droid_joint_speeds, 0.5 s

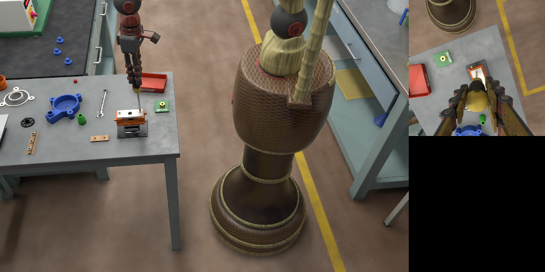R joints -19 8 29 94 0 48 25, 542 182 1123, 1 1 -100, 11 99 1, 31. Torso joints 338. Base. Camera 232 1213 1974, 5 -67 -74, -100 -9 2

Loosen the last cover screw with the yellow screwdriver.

[0.00, 0.00, 0.00, 0.00, -0.04, 0.00, -2.20, 1.00, 0.000, 0.000, 0.000, 0.000]
